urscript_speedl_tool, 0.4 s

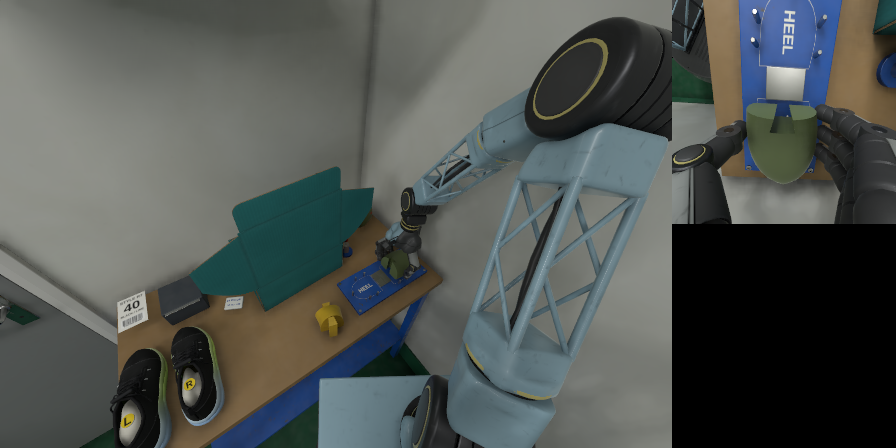R 216 745 551, -9 100 -5, -55 -1 84, 89, tips 0 -59 176, 30 48 178, 0 53 178, -30 54 178. Base. Camera 811, 0 71 71, 100 0 0

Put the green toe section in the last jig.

speedl(in_tool([-0.003, 0.001, 0.053, -0.01, -0.01, 0.00]), a=5)
rq_move(130)
set_thumb([0.000, 0.000, 0.000])
set_index([0.000, 0.000, 0.000])
set_middle([0.000, 0.000, 0.000])
set_ring([0.000, 0.000, 0.000])
set_base([0.000, 0.000, 0.000])
